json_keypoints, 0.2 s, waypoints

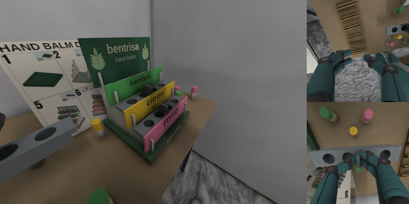R 368 133 157, 0 1 -100, -27 96 1, 2, tips 0 -10 145, 12 9 147, -12 9 147. L 270 399 342, 0 1 -100, 3 -100 -1, 26, tips 0 22 145, 12 -21 146, -12 -21 147. Base. Head -30 33. Camera 185 -44 291, 72 -42 -55, -50 -87 0
{"right": {"points": [367.8, 132.0, 276.8, 370.6, 122.6, 156.8, 364.7, 143.5, 156.9], "thumb": [0.0, -9.7, 145.1], "index": [11.5, 9.1, 146.6], "middle": [-11.5, 9.0, 146.8]}, "left": {"points": [270.1, 398.3, 461.5, 270.7, 376.3, 341.3, 269.3, 422.3, 341.7], "thumb": [0.0, 22.0, 145.1], "index": [11.5, -21.3, 146.3], "middle": [-11.5, -21.2, 146.6]}, "base": [0.0, 0.0, 0.000], "head": [-0.522, 0.580]}

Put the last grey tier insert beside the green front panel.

{"right": {"points": [369.5, 90.7, 325.8, 371.3, 82.7, 205.7, 365.4, 101.8, 206.0], "thumb": [0.0, 10.7, 134.1], "index": [11.5, -7.2, 139.0], "middle": [-11.5, -7.3, 139.1]}, "left": {"points": [270.0, 398.0, 461.5, 270.6, 376.0, 341.3, 269.2, 422.2, 341.7], "thumb": [0.0, 22.1, 145.1], "index": [11.5, -21.2, 146.3], "middle": [-11.5, -22.0, 146.5]}}
